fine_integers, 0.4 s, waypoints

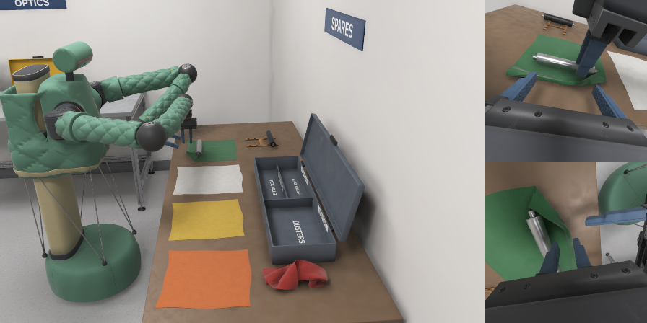R 615 -38 870, 0 2 -100, -100 -2 0, 27. L 561 -12 856, 93 2 -38, 2 -100 0, 109. Base. Camera 849 -2092 1686, 2 91 -42, 100 -3 -2
61518,-3797,86976,-22357,21894,215,2728,56087,-1242,85607,-26002,-277,-17462,10858,0,0,0

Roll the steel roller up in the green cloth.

61095,-2523,86789,-22434,21970,92,2728,56085,-1276,85648,-26002,-274,-17463,10858,3,2,2
